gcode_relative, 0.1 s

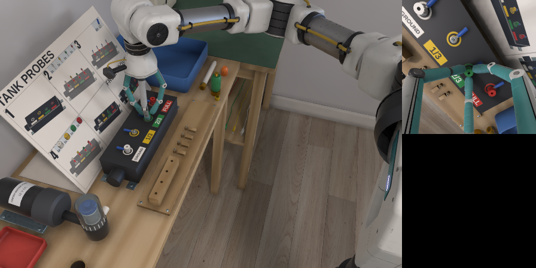R 632 -157 81, 0 0 -100, 54 -84 0, 15, tips 0 -14 199, 12 7 200, -12 7 199. Base. Camera 204 397 741, 29 -61 -73, -90 -44 1

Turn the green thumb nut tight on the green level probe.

G91 G1 X0.0 Y0.0 Z0.0 A0.0 B0.0 C12.3 S17.3
